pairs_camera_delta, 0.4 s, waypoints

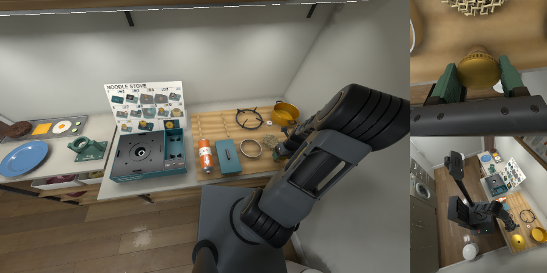R 399 101 720, 0 57 82, 99 -12 8, 57. Base. Camera 715, 0 -57 -82

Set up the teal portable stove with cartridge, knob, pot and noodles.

position x=-6 y=-28 z=-40 grip=-10
